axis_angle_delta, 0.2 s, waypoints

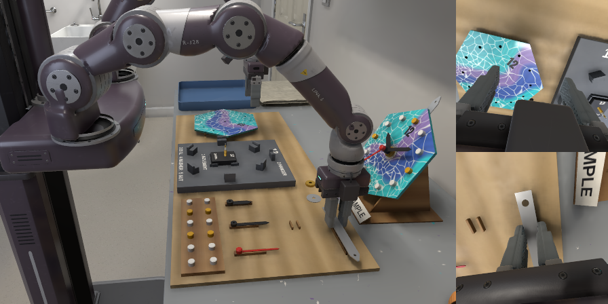R 571 -278 38, 1 0 -100, 100 -1 1, 19. L 476 239 140, 0 0 -100, 0 -100 0, 94. Base. Camera 262 -889 530, 11 88 -46, 99 -12 0

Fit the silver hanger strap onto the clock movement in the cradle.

right position: -1.3 2.5 1.8; rotation: 0.00 0.00 1.00 7.8; gripper: 0.0
left position: 0.0 0.0 0.0
base: 0.0 0.0 0.0
